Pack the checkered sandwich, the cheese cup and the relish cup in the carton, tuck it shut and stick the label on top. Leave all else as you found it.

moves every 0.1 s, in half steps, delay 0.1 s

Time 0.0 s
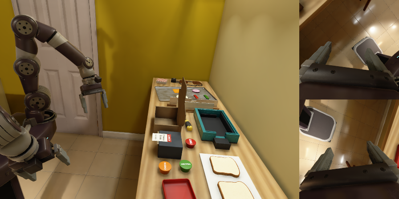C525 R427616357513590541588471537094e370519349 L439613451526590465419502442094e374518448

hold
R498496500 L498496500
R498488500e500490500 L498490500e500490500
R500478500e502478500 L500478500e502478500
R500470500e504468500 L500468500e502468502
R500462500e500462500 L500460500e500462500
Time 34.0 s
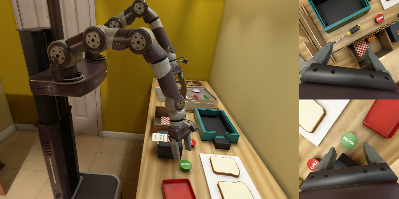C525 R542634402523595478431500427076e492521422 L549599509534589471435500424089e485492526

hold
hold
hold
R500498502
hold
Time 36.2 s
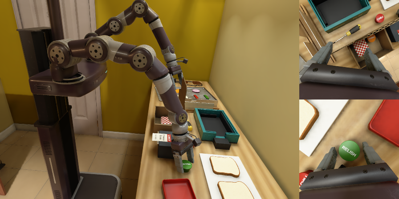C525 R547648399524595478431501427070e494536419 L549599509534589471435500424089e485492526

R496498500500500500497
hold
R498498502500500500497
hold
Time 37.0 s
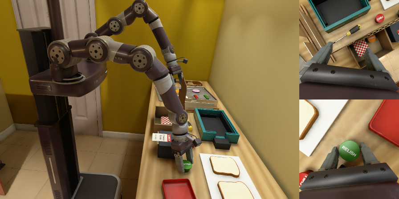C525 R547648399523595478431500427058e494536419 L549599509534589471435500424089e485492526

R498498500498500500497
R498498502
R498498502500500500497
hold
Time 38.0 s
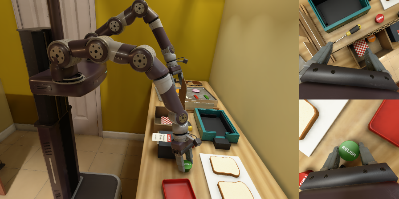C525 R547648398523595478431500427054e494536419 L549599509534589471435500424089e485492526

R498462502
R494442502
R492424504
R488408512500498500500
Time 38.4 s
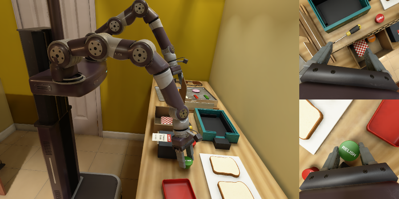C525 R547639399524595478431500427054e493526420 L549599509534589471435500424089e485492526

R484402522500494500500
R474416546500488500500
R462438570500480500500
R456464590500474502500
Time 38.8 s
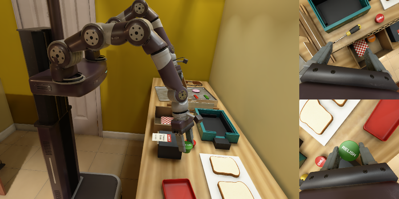C525 R544623403525594479434501424054e489512423 L549599509534589471435500424089e485492526

R452484600500470502500
R450494602500470500500
R448498604500470500500
R446498602500468502500
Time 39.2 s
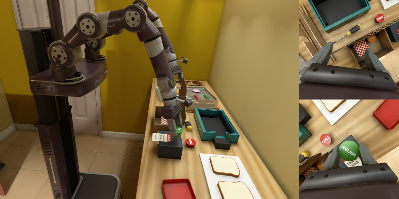C525 R535618423529594484451500413054e484503433 L549599509534589471435500424089e485492526

R446498602502468502500
R448498602502470500500
R448500604502468500500
R450500602500468502500
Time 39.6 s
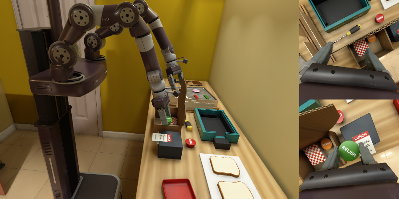C525 R524617446532594491473500404054e473501447 L549599509534589471435500424089e485492526

R452498596500470502500
R460498576502476500500
R472498552502484500500
R484500526
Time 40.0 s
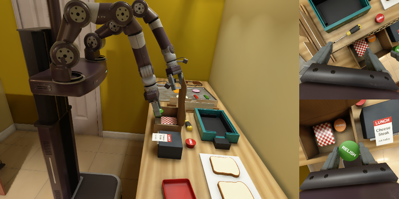C525 R516617464533594497492500400054e467500455 L549599509534589471435500424089e485492526

R492500508
hold
hold
hold
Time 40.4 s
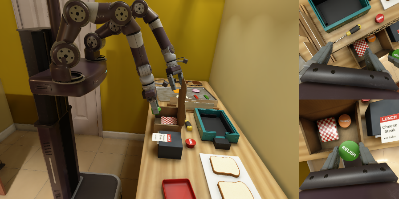C525 R515617466533594498494500400054e467500456 L549599509534589471435500424089e485492526

R498498500500498500500
R508502500
R528510502
R544526504
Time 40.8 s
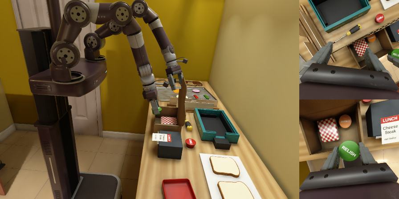C525 R517618466532595498494500400054e470501456 L549599509534589471435500424089e485492526

R554548506500502500500
R546570506
R524582502
R508584500
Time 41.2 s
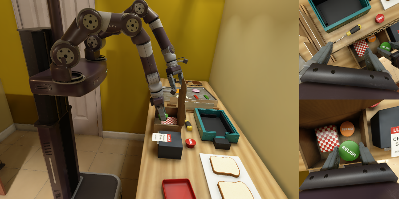C525 R526632467532595498494500400054e479514458 L549599509534589471435500424089e485492526

R500578500
R498564500
R498546500
R498526500
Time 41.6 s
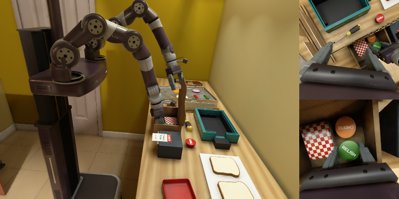C525 R527646467532595498494500400054e480528458 L549599509534589471435500424089e485492526

R498512500
R498504500500500498507
hold
hold
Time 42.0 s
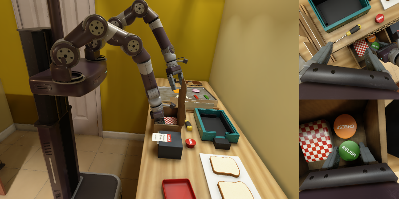C525 R527647467533594498494500400061e479531458 L549599509534589471435500424089e485492526

R498500498
R498488498
R498468498
R498444500
R494426500
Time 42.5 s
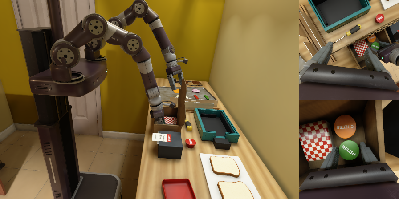C525 R527645467533594498493500400061e479528458 L549599509534589471435500424089e485492526

R494410496500496500500
R496396490502492500500
R502396478502484498510
R510410464500474496500
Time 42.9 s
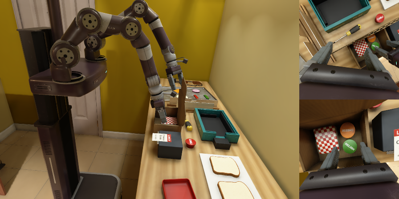C525 R527624466534594500497501400061e476506455 L549599509534589471435500424089e485492526

R518422456500466494518
R520428452502462492500
R522432454502462492527
R524438458502462492500
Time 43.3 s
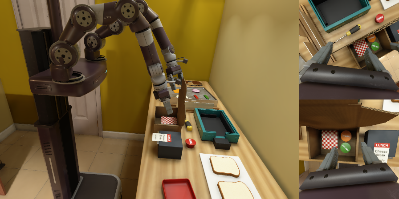C525 R531608458537592510522502402088e475493444 L549599509534589471435500424089e485492526

R532450464502464492500
R542462470502464492500
R548478480500466492500
R548490490500472494500
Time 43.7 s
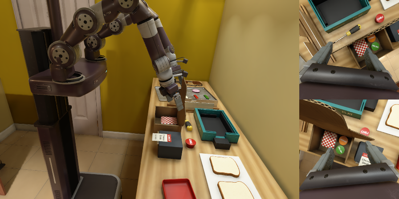C525 R539598451538590521547501412088e478489436 L549599509534589471435500424089e485492526

R536498498502482496500
R516498500
hold
R498496500
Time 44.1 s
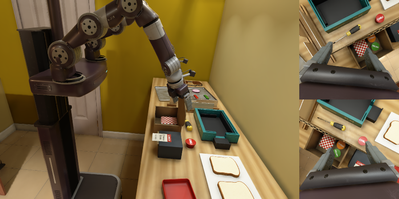C525 R545598450537589526557501418088e480492435 L549599509534589471435500424089e485492526

hold
hold
R504514504500502498500 L504512496498500498500
R510526508500502496500 L510524492498498496500
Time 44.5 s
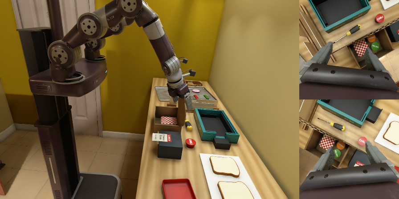C525 R545598450537589526556501417088e481493435 L549599509534589471435500424089e485493526

R514536510502506496500 L514534486498496496500
R514534512502510496500 L512532484498492496500
R506520512502516496500 L504520486496484496500
R496506512502524496485 L494508490498476498484
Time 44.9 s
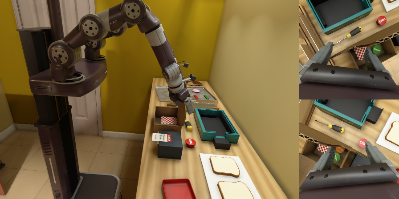C525 R549606452541588525552500414088e484498437 L552606506538588471438500421089e488498524

R486498510502532498500 L486498492500470500500
R482498508500536500461 L482498494500464500474
R482498506500536500500 L482500494500462500500
R484500508500536500472 L484502494500464500473
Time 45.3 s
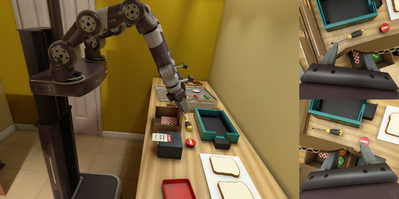C525 R547606454546587517534500406047e481498441 L550606505543587478455500411047e487496521

R488500508500534500500 L488500494500468500500
R492500508500530500500 L490498494500470500500
R492498506500528500496 L492498494498472500496
R492498506500532500500 L492498494498468498500
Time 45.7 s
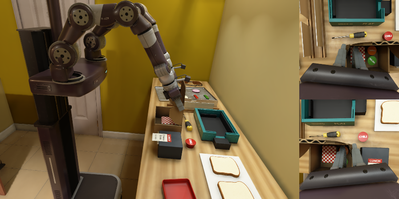C525 R544606455548587504508500400016e474501446 L548607504547588491480501402017e479500516

R494498508502534500500 L492498494500466498500
R494498508502536500500 L492496494500462498500
R496496506500534500500 L494496496500466500500
R498496504500520500500e502506512 L498496498500480500500e484520494
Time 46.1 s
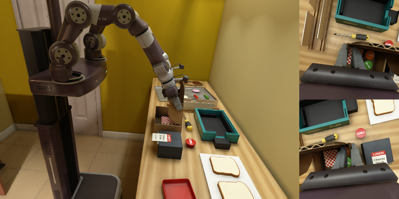C525 R543606456548588493484500401016e472503450 L546607503548588502504500400017e470507514

R500496498500504498509 L500496502500496498509
R500498490500486498500e496502488 L502496510500514498500
R498490482500474498540e496490476 L500490520500526498537e510492508
R488472470500476500538 L492474532500524500500
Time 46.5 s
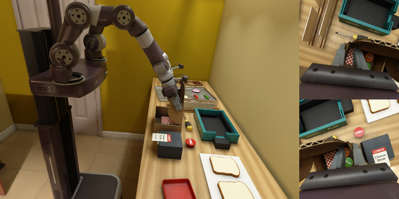C525 R543606455548587492482500402025e471503449 L547606504548588503505500400026e469508515

R478458458500482500532 L484458544500516500531
R478456444 L486454558500508500500
R490464430500500500507 L498464570500500500507
R512482420500512502500 L522482578500490502500
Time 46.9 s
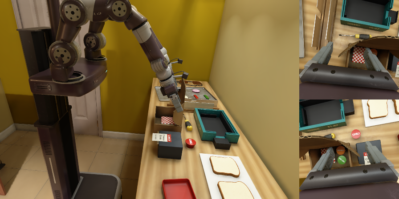C525 R540599447549587498496500400087e469495442 L545600513549587497493500400086e469497521

R528498418500518504500 L542496576500484504500
R534510436 L544510558500488504500
R530516456 L534516540
R520520472498502500500 L522518526
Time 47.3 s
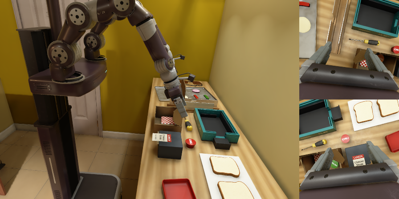C525 R545598432547588495488501401094e475492435 L551599527547588501500500400094e479493527

R508522490 L514520510
R504524502 L508524500
R504528508 L504528494
R504526512 L504524488
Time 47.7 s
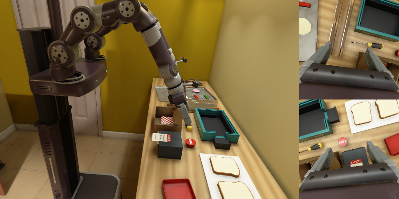C525 R548603429546588494487500401094e479497433 L555604530547588501501500400094e485496528

R502518522 L498518478
R498508532 L494508468e494514480
R494502536 L488502464
R492500532 L488500468
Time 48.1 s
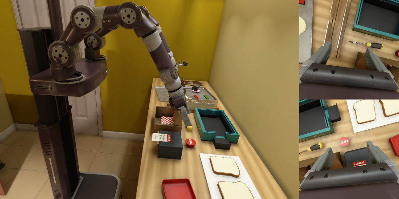C525 R549608434547588494487500401094e479502437 L555608525547589500501500400094e485501525

R494498528502500500500 L490498474
R496498520 L494500480
hold
R498498504
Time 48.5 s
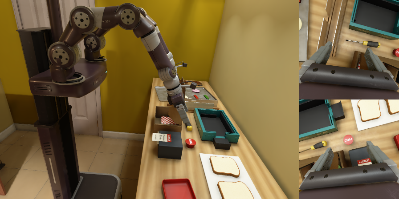C525 R548608438546588494487500401093e478502439 L554608520547588500501500400092e483502523

hold
hold
R484500504 L482502498
R468504506502500502500 L466506498498500502500
R450510510504498504500 L448512498498502504500
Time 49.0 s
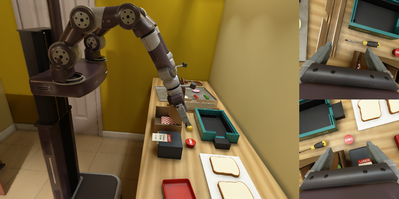C525 R547608438546588494487501401093e476502439 L552608520547588500501499400092e481502523

R440516510504498506500 L440518498498502506500
R432526512506498508500 L432526498498502510500
R428536512506498512500 L426536498496502514500
R430546512506496514500 L428546498496504516500
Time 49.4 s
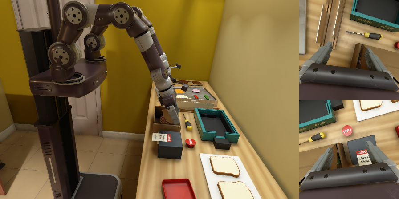C525 R535612440542591498487504401092e471502438 L540612521542591498501497400092e477501524

R434554510504496514500 L434554498498506516500
R444556510504494514500 L444556498498506514500
R452552510504494512500 L452552498498504512500
R464542508504496510500 L464542498500502510500
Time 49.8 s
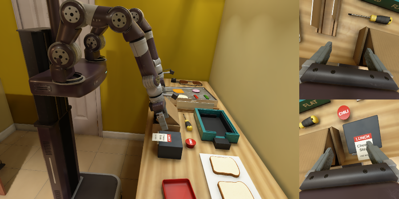C525 R523623441533594502490506401093e472507438 L528623521533594494498494400092e480505525

R476528506 L476528496500502506500
R494500504 L496500496500502500500
R512474504498500496500 L514474496502500496500
R524460502496502492500 L524458496502498492500
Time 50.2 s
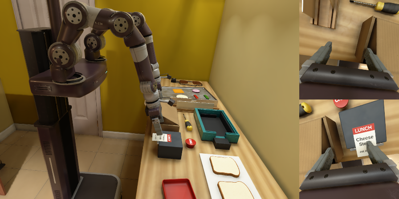C525 R519627441530595504490507401093e473509437 L525627521530595493497494400092e481507525

R528458500496502492500 L526458496502496492500
R520468496498502494500 L520468502500498494500
R510482488 L512482512500500496500
R504492474500500498500 L508492526
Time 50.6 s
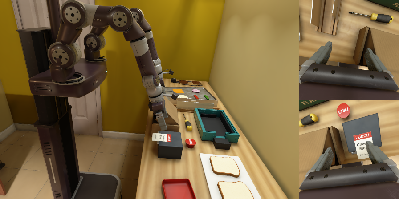C525 R525619440535594501489505401094e472504437 L530620521535594495499495400093e479502526

R500492466498498498495 L510494532
R488476476494492496500 L530492524504508498500
R478458492490486494484 L552492508506518496500
R474454504488482494500 L556492498506520496500
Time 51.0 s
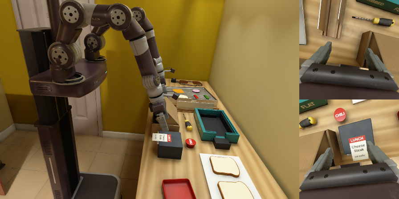C525 R524617435536593501492504400094e470502435 L533619526535593495496496400094e482501528

R474458508490482496500 L548494496504520496500
R476462508490484496500 L544494496504518496500
R476460508490484496481 L544492494502518496500
R468448518490482494500 L546486486502522496500
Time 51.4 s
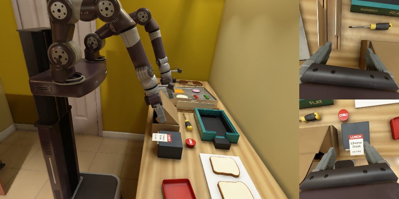C525 R519607436541591498505495400064e457495436 L545618526537593492480500402094e491503529

R458434530488478492478 L548482480500526498500
R454430542486476490500 L544482474500526498500
R458438548488476492500 L534486472500524498500
R464448554488476492477e456462516 L528490464498524496500
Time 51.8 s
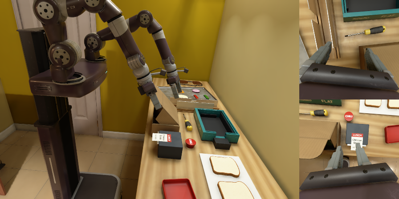C525 R512596442546589497518487403037e445489438 L553616522536592487465500406094e492505529

R470454568486476490500e478456524 L526498448498528496500e504508494
R474458584486476488494e490458532 L522506432498534496500e512528476
R484472590488482488500e502476540 L518512418498536496500
R494486588492486488495e510496544 L514514412498536496500
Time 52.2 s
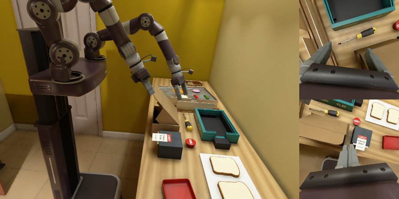C525 R506585457555584496534474410005e438480445 L559617510534591477444500417094e495511523

R502496586494490488500 L510512414496532496500
R504500582496494488500 L506514422496528498500
R504502566498496490500 L502512444498520498500
R502502548500498492500e514508534 L500506464498512498500e500514490
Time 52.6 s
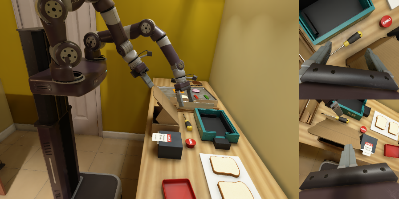C525 R506584472561579496537467413000e440481452 L562620495530590470429500430094e496517518

R500500526500498496500 L498500482e500510492
R498498510 L498498494
hold
hold
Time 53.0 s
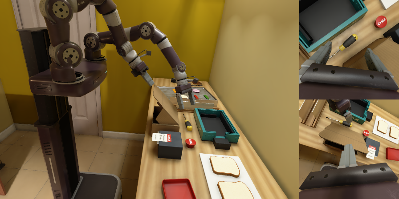C525 R507585479564577496537465414000e441482457 L562621491529590467425500433094e496519516

hold
hold
R502506506500500496500 L496518500
R508514512 L494538502
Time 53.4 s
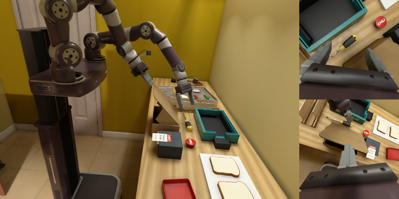C525 R507585479564577496537465414000e441482457 L562621491529590467425500433094e496519516

R512522516500500494500 L494550502
R510526516498500494500 L494548502
R504526512 L494536498
R498524504500500500500 L494522494
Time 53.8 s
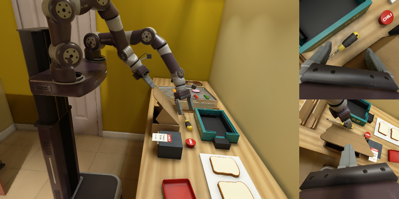C525 R509590482567574495535463414000e444487460 L561631491529590467425500433094e498526516

R494524500502500502500 L494510494
R494528498 L494504496
R494538498498496496500
R496550498492492490500
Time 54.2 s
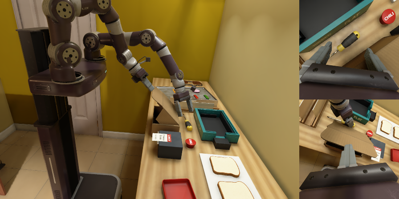C525 R508594483567574496536464414000e445490462 L561633490530590467426501433092e498529516

R502556498484488484500
R506556498480484480500
R504552498478482478500
R504548496478484476500
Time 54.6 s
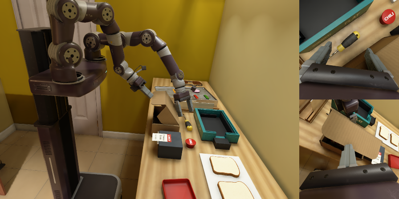C525 R508607483577564495538448424000e447505469 L561633490529590467426500433093e498528516

R508544496482488474500
R514544496486492476500
R518538496490494480500 L494492500
R522530496494496484500 L490478502
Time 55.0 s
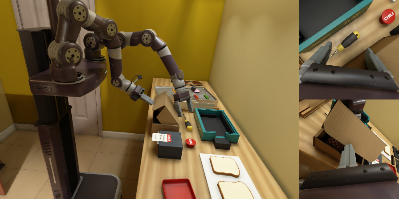C525 R511616483587550495534434433000e449520474 L561633490529590467426499433093e498528516

R522520496498498488500 L484456504
R520514496498500492500 L474440506
R516510496 L456430506
R514508498500500496500 L440428504
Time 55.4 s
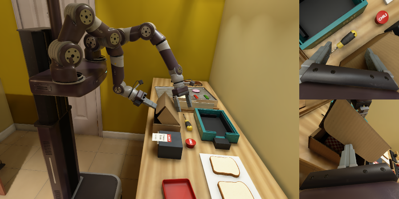C525 R516620482590544494530431434000e452527474 L556622491530590467426500433094e495515516

R510504498 L436432502
L440438502
L452450502
L462464502
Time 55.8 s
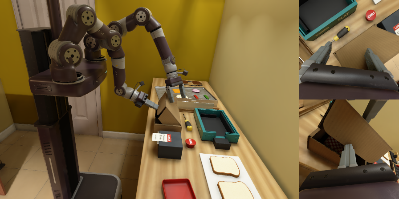C525 R517620482590543495529431434000e453529474 L546610492530590467426500433094e490502516

L478482500
hold
hold
R510500500500502498500 L498506498
